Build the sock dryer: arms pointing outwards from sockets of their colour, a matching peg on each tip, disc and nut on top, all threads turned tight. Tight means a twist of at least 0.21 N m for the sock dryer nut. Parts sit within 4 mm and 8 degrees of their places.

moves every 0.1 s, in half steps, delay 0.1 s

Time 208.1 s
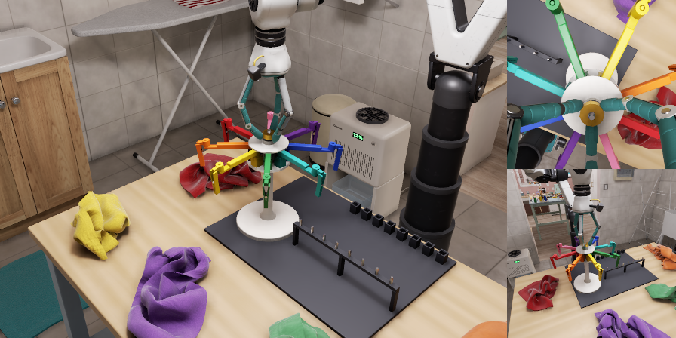C533 R511639502500600500440500580025t500481699i517510699m484509699e507537589

R504498500500472502500t500498500i501501500m498501500
R504498500500442500500t500498500i501501500m498501500e496510504
R504496500500406500500t500497500i503502500m497502500
R502496500500378500500e494516506
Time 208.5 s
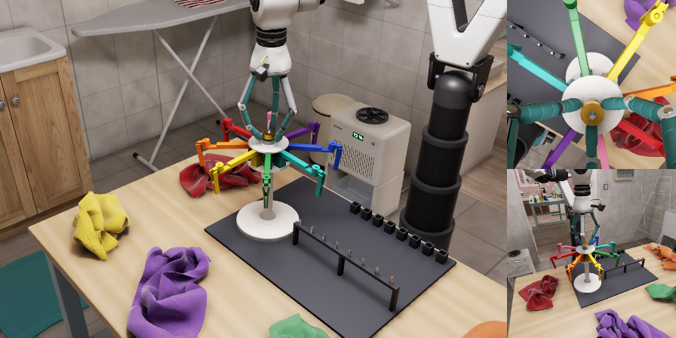C533 R511639502500600500420500560031t500478699i519511699m481511699e507538589

R502496500500362500500t500498500m498501500
R502498500500356500500t500498500m498501500e494518506
R504498500500354500500i501500500
R504496498500352500500
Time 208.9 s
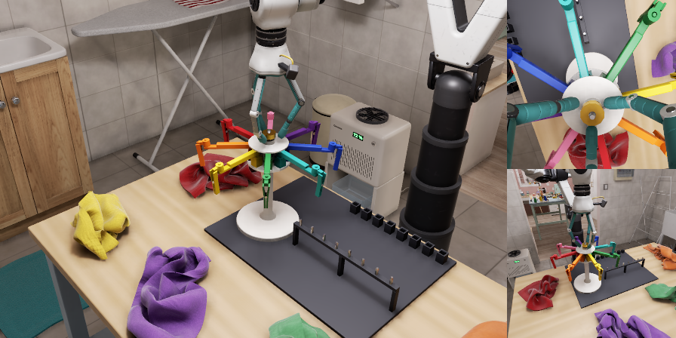C533 R511639502500600500402500481037t500475699i521512699m479512699e506540590

R504496498500352500500e493520508
R502498500500352500500
R502498500500354500500e496514504
R504498500500354500500
